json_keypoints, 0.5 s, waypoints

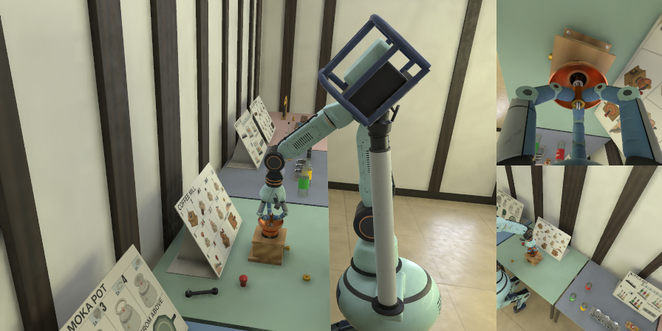R 319 -16 153, 6 -10 -99, 100 -1 7, 13, tips 0 -16 131, 12 6 131, -13 6 132. Base. Camera -61 1213 855, 34 -87 -36, -93 -37 3
{"arm": {"points": [311.5, -3.9, 271.9, 302.5, -15.8, 151.7, 335.8, -16.2, 153.8], "thumb": [0.0, -16.1, 131.2], "index": [11.6, 6.3, 131.5], "middle": [-13.3, 6.4, 132.4]}, "base": [0.0, 0.0, 0.000]}

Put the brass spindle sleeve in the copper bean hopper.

{"arm": {"points": [310.8, -3.2, 259.4, 308.3, -15.1, 139.5, 328.9, -15.3, 140.9], "thumb": [0.0, -10.1, 128.2], "index": [5.6, 1.2, 127.5], "middle": [-4.3, 2.4, 127.4]}, "base": [-0.1, 0.0, 0.000]}
